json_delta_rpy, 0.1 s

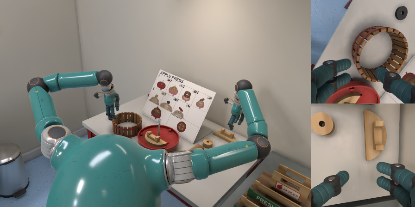R 560 -462 148, 20 -2 -98, 84 -52 18, 38, tips 0 -29 145, 12 27 147, -12 27 147. L 478 144 171, 32 -7 -95, 95 -1 32, 34, tips 0 26 145, 12 -25 146, -12 -25 146. Base. Camera -626 -280 882, 86 17 -49, 21 -98 4

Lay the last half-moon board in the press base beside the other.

{"right": {"position": {"x": 15.1, "y": -1.4, "z": -8.4}, "rotation": {"roll": 1.9, "pitch": 1.7, "yaw": 0.2}}}
